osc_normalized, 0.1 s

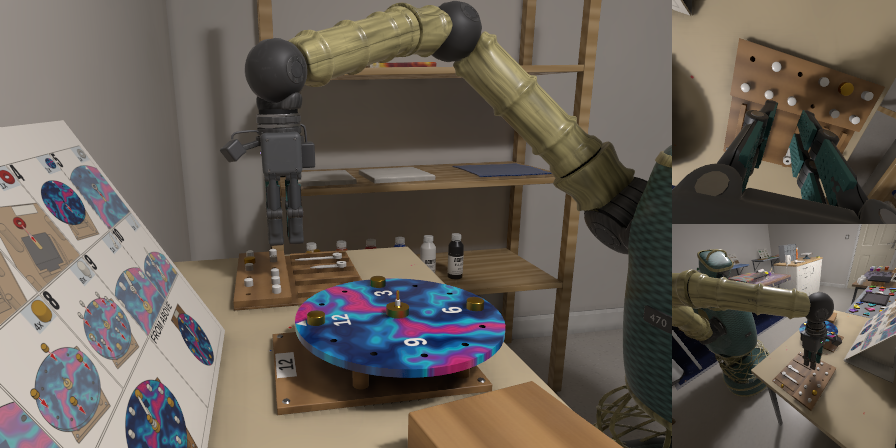R 791 -130 89, -1 0 -100, -9 -100 0, 28. Camera 889 598 284, -23 -94 -25, -97 24 -2

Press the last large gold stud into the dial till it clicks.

[0.064, -0.111, -0.034, 0.000, 0.000, 0.000, 0.51]
